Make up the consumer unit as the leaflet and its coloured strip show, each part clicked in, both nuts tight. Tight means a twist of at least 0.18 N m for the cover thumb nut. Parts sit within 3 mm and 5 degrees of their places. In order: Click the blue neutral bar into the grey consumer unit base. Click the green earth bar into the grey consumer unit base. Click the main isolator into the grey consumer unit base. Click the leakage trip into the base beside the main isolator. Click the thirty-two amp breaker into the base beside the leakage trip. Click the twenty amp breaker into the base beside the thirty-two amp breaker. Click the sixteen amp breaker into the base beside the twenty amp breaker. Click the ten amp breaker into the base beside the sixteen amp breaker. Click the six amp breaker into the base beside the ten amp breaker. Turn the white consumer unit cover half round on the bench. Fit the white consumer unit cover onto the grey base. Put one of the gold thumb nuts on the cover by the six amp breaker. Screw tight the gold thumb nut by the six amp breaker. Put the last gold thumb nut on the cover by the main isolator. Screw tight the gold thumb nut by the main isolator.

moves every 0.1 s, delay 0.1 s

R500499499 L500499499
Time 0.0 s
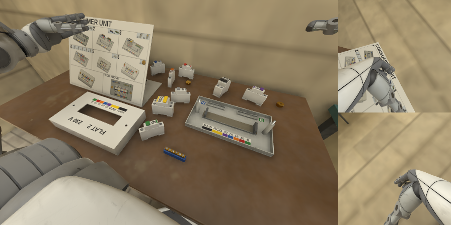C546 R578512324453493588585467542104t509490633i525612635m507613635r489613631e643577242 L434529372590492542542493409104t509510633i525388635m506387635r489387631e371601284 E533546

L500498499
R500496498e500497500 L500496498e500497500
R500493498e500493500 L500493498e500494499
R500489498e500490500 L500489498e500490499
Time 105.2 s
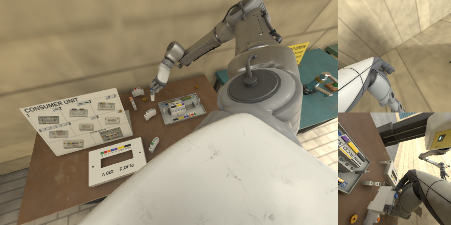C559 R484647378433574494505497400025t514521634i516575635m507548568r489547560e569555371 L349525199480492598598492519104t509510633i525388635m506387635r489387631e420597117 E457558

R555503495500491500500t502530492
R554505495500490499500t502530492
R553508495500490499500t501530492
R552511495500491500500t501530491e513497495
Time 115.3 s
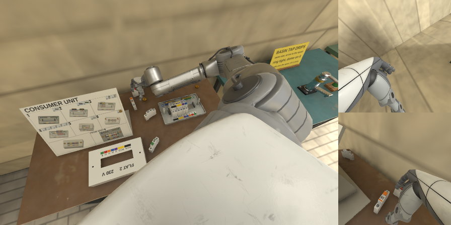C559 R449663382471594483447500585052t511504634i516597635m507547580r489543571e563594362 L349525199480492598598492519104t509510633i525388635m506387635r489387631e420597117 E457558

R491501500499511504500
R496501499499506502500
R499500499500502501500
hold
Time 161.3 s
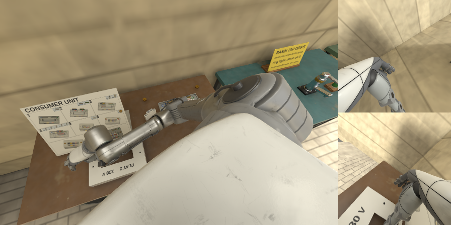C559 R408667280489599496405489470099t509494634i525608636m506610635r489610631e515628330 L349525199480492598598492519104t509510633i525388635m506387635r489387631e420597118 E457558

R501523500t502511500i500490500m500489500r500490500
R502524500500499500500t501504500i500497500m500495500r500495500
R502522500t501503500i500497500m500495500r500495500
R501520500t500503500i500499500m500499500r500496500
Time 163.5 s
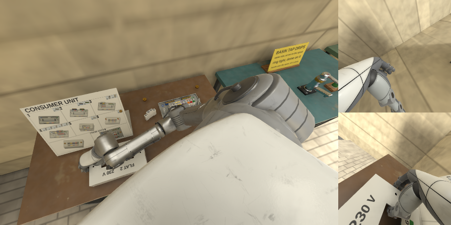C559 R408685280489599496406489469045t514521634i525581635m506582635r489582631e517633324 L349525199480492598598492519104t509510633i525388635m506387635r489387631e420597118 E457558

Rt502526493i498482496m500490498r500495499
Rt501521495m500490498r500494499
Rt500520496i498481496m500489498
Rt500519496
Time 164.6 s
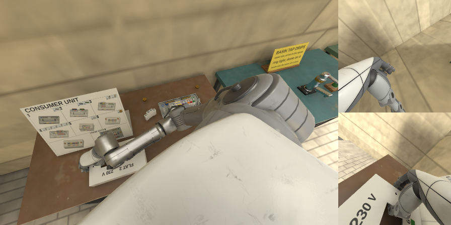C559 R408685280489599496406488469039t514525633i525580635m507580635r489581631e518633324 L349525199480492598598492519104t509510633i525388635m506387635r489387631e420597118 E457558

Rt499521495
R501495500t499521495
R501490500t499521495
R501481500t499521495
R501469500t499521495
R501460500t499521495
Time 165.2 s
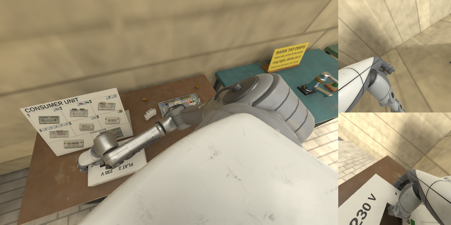C559 R408681280489599496406488469039t514525633i525580635m507580635r489581631e518632326 L349525199480492598598492519104t509510633i525388635m506387635r489387631e420597118 E457558

R501456500t499521496
R503459499500498499500t499521496
R504464496500494499500t498521495
R506473491501489499500t498521495
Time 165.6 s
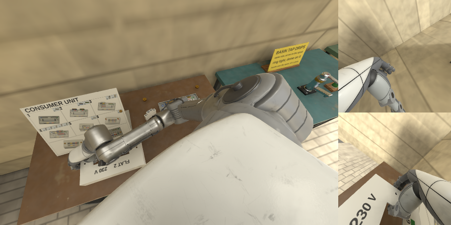C559 R408664280488599496406488468040t514524633i525580635m507580635r489581631e515628331 L349525199480492598598492519104t509510633i525388635m506387635r489387631e420597118 E457558

R509484486501483499500t498521495
R512493483500479499500t498521495
R514497481500476498500t498521495
R515499482500475498500t498521495e482471523
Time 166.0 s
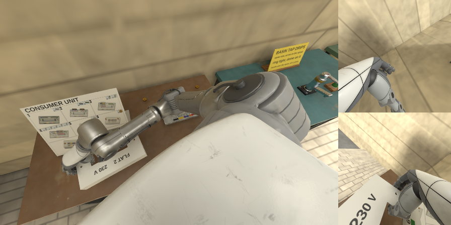C559 R412656274489599494416488447039t514525633i525580635m507580635r489581631e510620339 L349525199480492598598492519104t509510633i525388635m506387635r489387631e420597118 E457558

R517499483500474499500t498521495e482469522
R519499484499475499500t498521496e482470518
R521499486500475499500t498521496
R522499488500475499500t498521495
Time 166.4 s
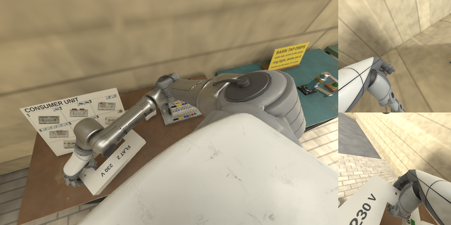C559 R419656266493599491442488420039t514525633i525580635m507580635r489581631e503608347 L349525199480492598598492519104t509510633i525388635m506387635r489387631e420597118 E457558

R522498490500474499500t498522495
R523499493500474499500t498521495
R524499495500475499500t497521495r501495499
R524499497500475499500t497521495
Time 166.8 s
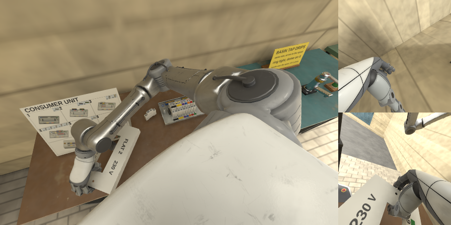C559 R428656262496599489476488404040t514524633i525580635m507580635r489581631e496596352 L349525199480492598598492519104t509510633i525388635m506387635r489387631e420597118 E457558

R525499499501475499500t497521495
R525499501501475499500t497521495
R524499502501475499500t497521495
R523499505501474499500t497521496
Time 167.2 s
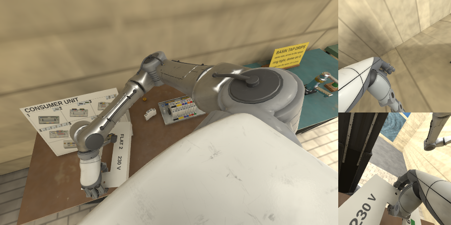C559 R439656261501599488513488402039t514524633i525580635m507580635r489581631e491590353 L349525199480492598598492519104t509510633i525388635m506387635r489387631e420597118 E457558

R523500507501474499500t497521496
R522500510501475500500t497521495
R521499512501475500500t497522495
R520499514501475500500t497522495
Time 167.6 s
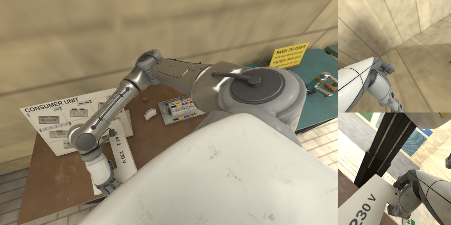C559 R449656265506599489549488414040t514524633i525580635m507580635r489581631e487587352 L349525199480492598598492519104t509510633i525388635m506387635r489387631e421597118 E457558

R518500515501475500500t497521495
R517500517501474500500t497521495
R516499518501474500500t497521495e488488496
R514499519502475500500t497521495e488487497
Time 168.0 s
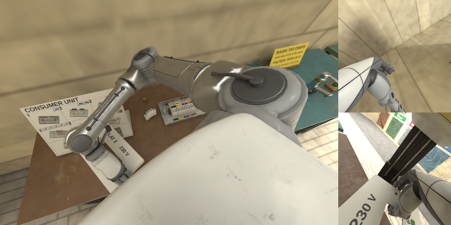C559 R457656271509599492578488438040t514524633i525580635m507580635r489581631e484584351 L349525199480492598598492519104t509510633i525388635m506387635r489387631e420597118 E457558

R511500521502475500500t496521495e489489497
R510500522501475500500t496520496e491490497
R508499522501475501500t496520496e491489497
R505499523501475501500t496521495e492489498
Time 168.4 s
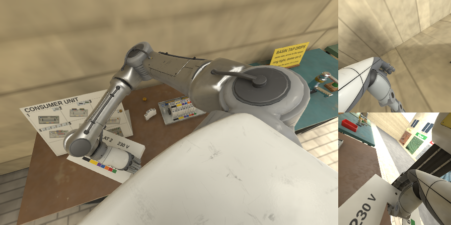C559 R462656282512599496596487476040t514524633i525580635m507580635r489581631e479579349 L349525199480492598598492519104t509510633i525388635m506387635r489387631e421597118 E457558

R503500523501474501500t496521495e492490497
R501501523501475501500t496521495e493491497
R499503522501477501500t496521495e492489497
R499508518500480501500t496521495e488485495
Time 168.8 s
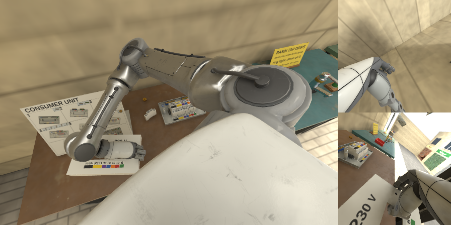C559 R463656292512599501598488513040t514524633i525580635m507580635r490581631e476575348 L349525199480492598598492519104t509510633i525388635m506387635r489387631e421597118 E457558

R500516513500485501500t496521496r500494499e490492494
R500524508500491501500t496520496e495505493
R500532504t496521495e499517492
R501535501t496522495
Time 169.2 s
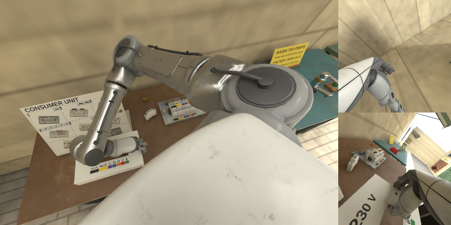C559 R462663297513599503594487531040t514524633i525580635m507580635r489581631e473574346 L349525199480492598598492519104t509510633i525388635m506387635r489387631e421597118 E457558

R502533500t496521495
R502527499t496521495
R502521500t496521495
R501516500t496521495e506516497
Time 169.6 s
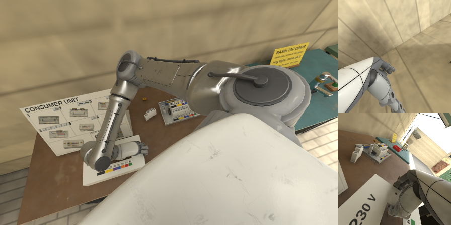C559 R462678297513599503594487531040t514524633i525580635m507580635r489581631e474583342 L349525199480492598598492519104t509510633i525388635m506387635r489387631e421597117 E457558

R501513500t496521495e507514498
R501509500t496521496
R501505500t496521496
R501502500t496521495
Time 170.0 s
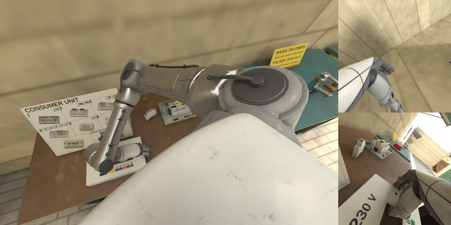C559 R462685297513599503594487531040t514524633i525580635m507580635r489581631e475590340 L349525199480492598598492519104t509510633i525388635m506387635r489387631e421597118 E457558

R501500500t496522495
R502499500500500502500t496522495
R502499500t495521495
Rt495521495
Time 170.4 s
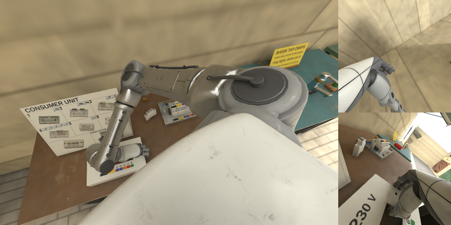C559 R462685297512599504594488531040t514524633i525580635m507580635r489581631e476590340 L349525199480492598598492519104t509510633i525388635m506387635r489387631e421597118 E457558

Rt495521495
Rt495521496
R500499500500500502500t495521496
Rt495521495
Rt495522495
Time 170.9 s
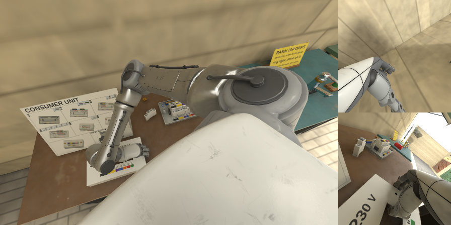C559 R462685297511599504594488531040t514523633i525579635m507580635r489581631e476590340 L349525199480492598598492519104t509510633i525388635m506387635r489387631e421597118 E457558

Rt495522495
Rt495521495
R501500500500500500500t496516497i499488498m500493499r500496499
Rt499505499i500496499m500498499r500499500
Rt500499500i500501500m500501500r500501500
hold
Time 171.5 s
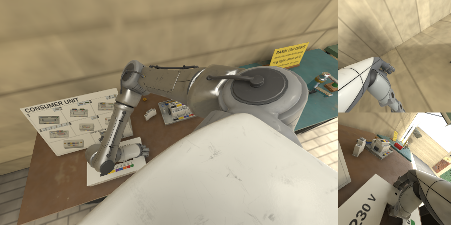C559 R462685297512599504594487531041t514522633i525580635m507580635r489581631e475590339 L349525199480492598598492519104t509510633i525388635m506387635r489387631e421597118 E457558

Rt500501500m500501500r500501500
Ri500501500r500501500
Rt500499500i500503500m500503500r500503500
Rt499494500i500508500m500507500r500507500
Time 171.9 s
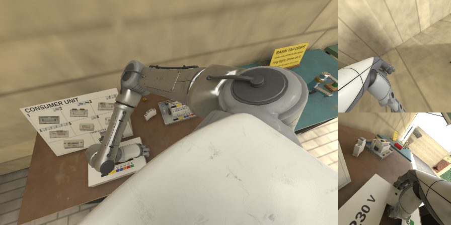C559 R462685297511599504594488531047t514520633i525582635m507583635r489583631e475590340 L349525199480492598598492519104t509510633i525388635m506387635r489387631e421597118 E457558

Rt498488500i500510500m500510500r500510500
Rt498486500i500511500m500511500r499511500
Rt498491500r499508500
hold
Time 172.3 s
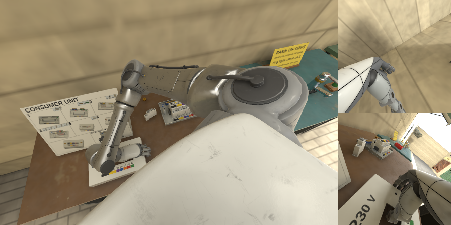C559 R462685297511599504594488531072t511507633i525595636m507595635r489595631e475590340 L349525199480492598598492519104t509510633i525388635m506387635r489387631e421597118 E457558

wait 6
R502499500
R502497500
R501493500
R501486500
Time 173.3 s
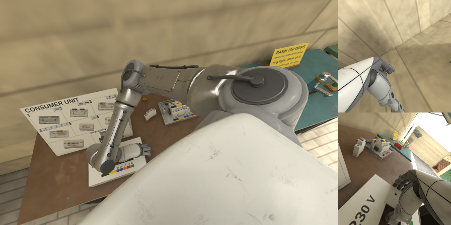C559 R462685297511599504594488531076t511505633i525596636m507596635r488597631e476590340 L349525199480492598598492519104t509510633i525388635m506387635r489387631e421597118 E457558

R501480500
R501475499
R501474499
R502480500
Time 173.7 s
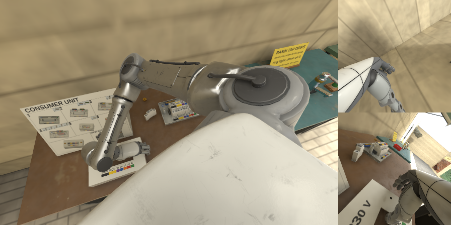C559 R462677297511599504594489531076t511505633i525596636m507596635r488597631e475585343 L349525199480492598598492519104t509510633i525388635m506387635r489387631e421597118 E457558

R501487500
R502494500
hold
R501499500
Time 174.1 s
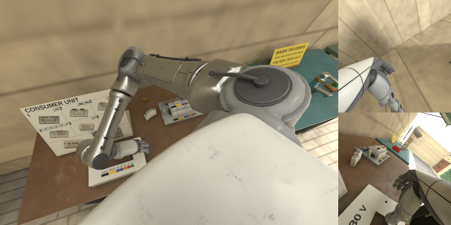C559 R462670297511599504594488531076t511505633i525596636m507596635r488597631e475581345 L349525199480492598598492519104t509510633i525388635m506387635r489387631e421597118 E457558

hold
hold
R501495500
R501489500
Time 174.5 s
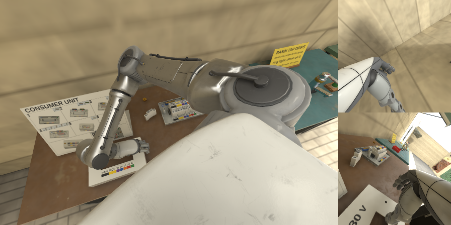C559 R462670297511599504594488531076t511505633i525596636m507596635r488597631e475581345 L349525199480492598598492519104t509510633i525388635m506387635r489387631e421597118 E457558

R502481500
R502475500
R502473500
R501473500
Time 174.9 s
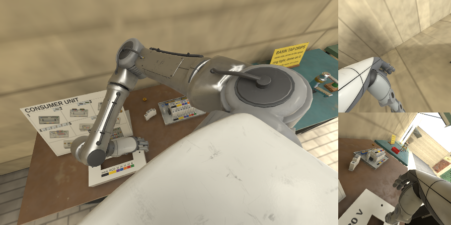C559 R462661297511599504594489531076t511505633i525596636m507596635r488598631e475576347 L349525199480492598598492519104t509510633i525388635m506387635r489387631e421597118 E457558

R501479500e496479504
R501486500e494481501
R502493500e496488500
Re499496500
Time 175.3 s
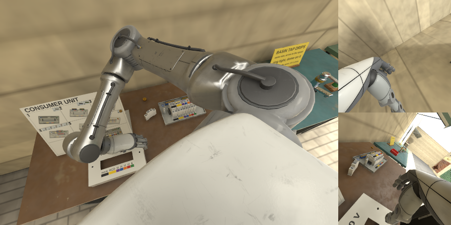C559 R462653297511599504594489531076t511505633i525596636m507596635r488598631e473567348 L349525199480492598598492519104t509510633i525388635m506387635r489387631e420597118 E457558

hold
hold
hold
B499505494
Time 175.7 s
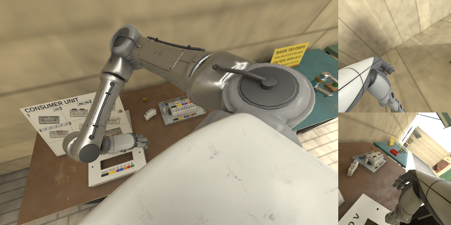C559 R462653297511599504594488531076t511505633i525596636m507596635r488598631e473566348 L349525199480492598598492519104t509510633i525388635m506387635r489387631e420597118 E457558

B499515484
B498526473
B497535463
B497543455
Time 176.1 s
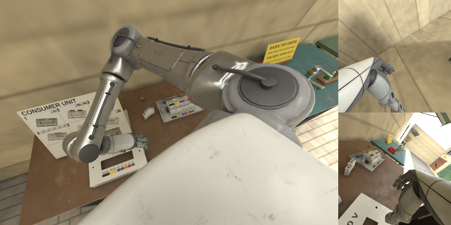C559 R461653297511599504594489531076t511505633i525596636m507596635r488598631e471566348 L349525199480492598598493520104t509510633i525388635m506387635r489387631e422597117 E457558

B497549448
B497552444
B497554441
B497554442
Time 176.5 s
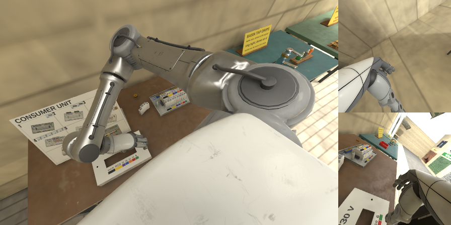C559 R462653297511599504594488531076t511505633i525596635m507596635r488598631e472566350 L349525199480492598598492519104t509510633i525388635m506387635r489387631e424597118 E457558

B497552445
B497547449
B497540457
B497532466
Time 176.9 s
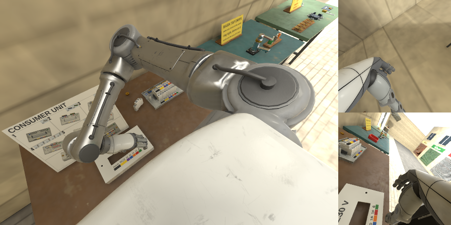C558 R462653298511599504594488531076t511505633i525596636m507596635r488598631e473566350 L349526199480492598598492519104t509510633i525388635m506387635r489387631e424597119 E457558

B498522476
B499512487
hold
hold
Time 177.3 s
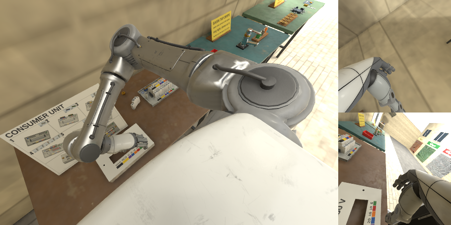C559 R462653298511599504594488531076t511505633i525596636m507596635r488598631e474566349 L350525199480492598598492519104t509510633i525388635m506387635r489387631e421597118 E457558

hold
hold
hold
hold
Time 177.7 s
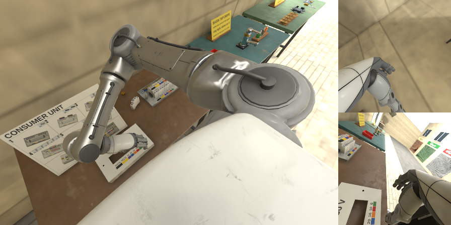C559 R462653297511599504594488531076t511505633i525596636m507596635r488598631e473566348 L349525199480492598598492519104t509510633i525388635m506387635r489387631e420597117 E457558

hold
hold
hold
hold
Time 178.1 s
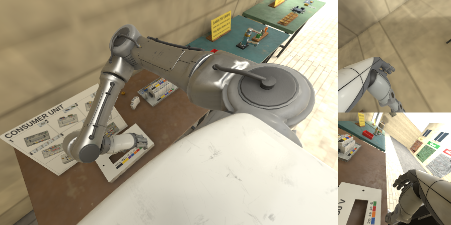C559 R462653297511599504594488531076t511505633i525596636m507596635r488598631e473566348 L349525199480492598598492519104t509510633i525388635m506387635r489387631e420597118 E457558

Le495506507
Le485517519
Le478523528
Le476522532
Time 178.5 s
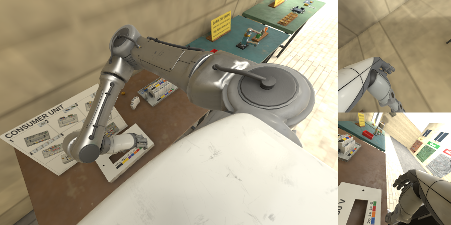C559 R462653297511599504594488531076t511505633i525596636m507596635r488598631e473566348 L349525199480492598598492519104t509510633i525388635m506387635r489387631e417600122 E457558

Le475520534
Le475517536
Le474514537
Le475512538
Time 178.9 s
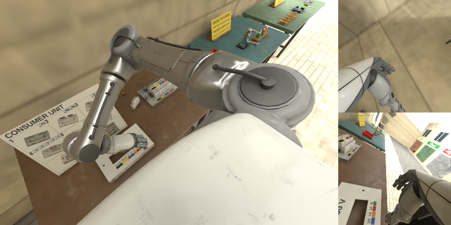C559 R462653297511599504594488531076t511505633i525596635m507596635r488598631e473567348 L349525199480492598598492519104t509510633i525388635m506387635r489387631e407610136 E457558

Le481507528
hold
hold
hold
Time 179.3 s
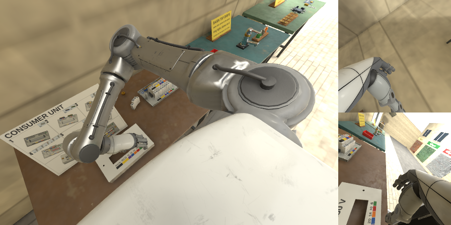C559 R462653297511599504594488531076t511505633i525596636m507596635r488598631e473566348 L349525199480492598598492519104t509510633i525388635m506387635r489387631e399613147 E457558

hold
L502499502
R497498501500497503500 L502499507499500499500
R491495502501494508500 L501498515498500498500
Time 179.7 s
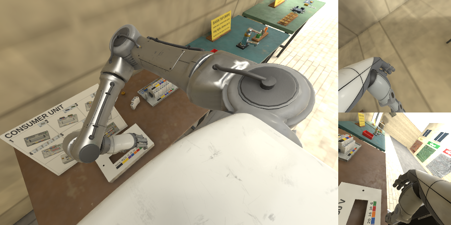C559 R462653297510599504594489532076t511505633i525596635m507597635r488598631e473566348 L349525199480492598598492519104t509510633i525388635m506387635r489387631e399613147 E457558

R484490505502490513500 L501496527497500497500
R478487507502486518500 L501495538496500495500
R473486508500484522500 L500494547495501494500e474472503
R471485510498483525500 L500493552495501493500e469466507
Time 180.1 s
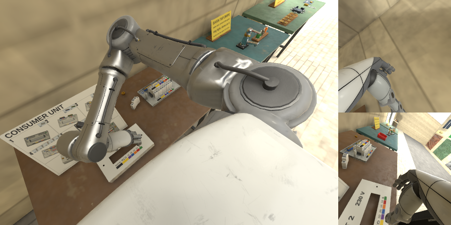C559 R452648300488599506588508548076t511505633i525596635m507597635r488598631e473561349 L348524213480499598597487520104t509510633i525388635m506387635r489387631e394607147 E457558

R473486512497484525500 L500493553495501493500e469461508
R479488512495484525500 L500493553494501493500e469457510
R494494514492485526500 L500493553494501493500
R511500517490486525500 L500492553495501493500
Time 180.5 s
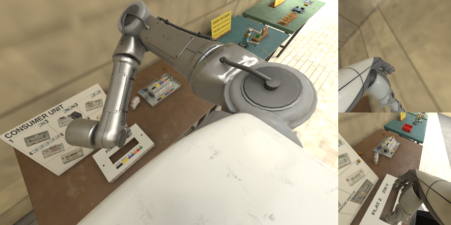C559 R439643304453588492565540565076t511504633i525596635m507597635r488598631e481556357 L347522236482508598596478519104t509510633i525388635m506387635r489387631e381590150 E457558

R529506520487486525500 L501492554494501493500
R541511520484487524500 L500493554494501493500e474455528
R545513519484488520500 L500493553495501493500e476461537
R541512517485490516500 L500494552495502493500e479466542
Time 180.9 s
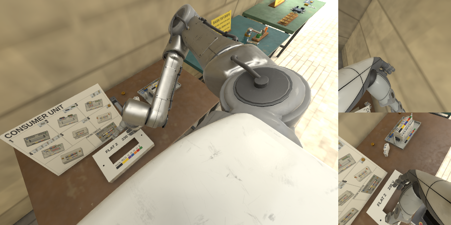C559 R450645310430563465532571563076t511504633i525596635m507597635r488598631e518563373 L346520259486518597593469520104t509510633i525388635m506387635r489387631e369570158 E457558

R531509512488492511500 L501499546495502493500e483476542
R520507508491495507500 L504506539495502493500
R510504504 L511517527495503493500
L518527516495503493500
